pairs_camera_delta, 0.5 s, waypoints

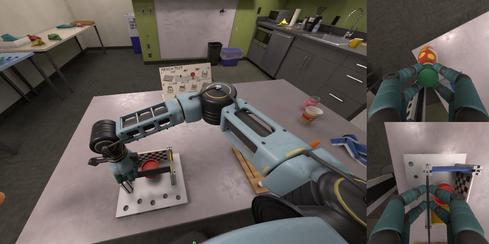R -200 194 493, 0 71 71, -18 -70 70, 0, tips 19 -8 130, 19 7 131, -19 8 130, -19 -7 131. L -611 120 273, 0 71 71, 28 -68 68, 16, tips 19 16 130, 19 -16 130, -19 -13 130, -19 12 130. Base. Camera 1425, 0 -71 -71

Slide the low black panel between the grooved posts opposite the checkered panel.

R: position x=+0 y=+0 z=-1 rotation rx=+0.2 ry=+0.1 rz=+0.0 grip=+1 thumb thumb_x=+0 thumb_y=+13 thumb_z=-7 index index_x=+0 index_y=-23 index_z=-13 middle middle_x=+0 middle_y=-22 middle_z=-12 ring ring_x=+0 ring_y=+23 ring_z=-14 | L: position x=+1 y=-1 z=-1 grip=-15 thumb thumb_x=-1 thumb_y=-25 thumb_z=-13 index index_x=+7 index_y=+36 index_z=-24 middle middle_x=+7 middle_y=+28 middle_z=-17 ring ring_x=+7 ring_y=-29 ring_z=-17 | base forward=+0 left=+0 turn_left=+0.0
